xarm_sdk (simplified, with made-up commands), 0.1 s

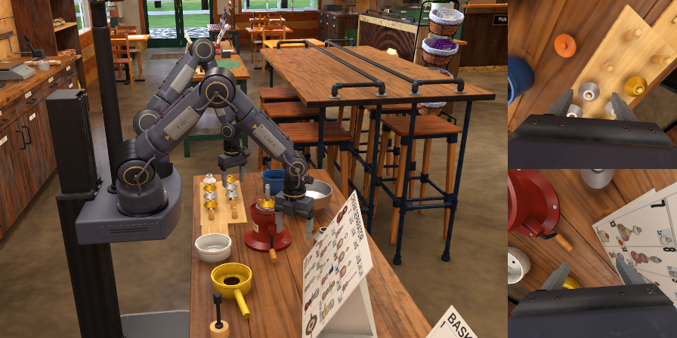R 522 -259 882, 0 0 -100, 80 -60 0, 89. L 370 256 843, 0 0 -100, -87 -50 0, 72. Base. Camera 272 -1530 1602, 9 93 -37, 99 -11 -2
right.set_servo_cartesian([521.9, -259.2, 882.5, 179.7, -0.1, 53.1])
right.set_gripper_position(686)
left.set_servo_cartesian([369.9, 256.5, 842.6, 179.9, 0.0, -60.0])
left.set_gripper_position(555)
base.move(0.0, 0.0, 0.0)

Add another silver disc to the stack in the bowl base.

right.set_servo_cartesian([522.0, -259.4, 882.4, 179.8, -0.1, 53.1])
left.set_servo_cartesian([364.9, 278.9, 829.4, 180.0, 0.1, -60.0])
base.move(-0.1, -0.2, 0.0)
